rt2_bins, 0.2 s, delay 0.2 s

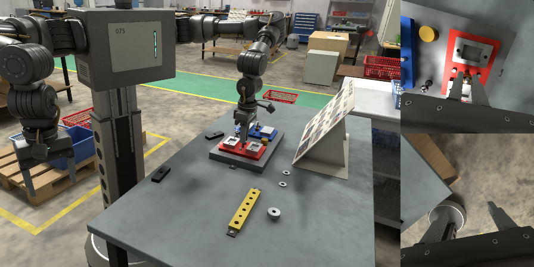R 459 -430 1002, 1 0 -100, -5 -100 0, 80. L 487 234 931, 0 0 -100, 37 -93 0, 17. Base. Camera 1114 -541 1422, -68 59 -44, 65 76 3

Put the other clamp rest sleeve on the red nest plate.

0 128 128 128 128 128 128 69 128 128 123 128 128 128 254 128 128 128
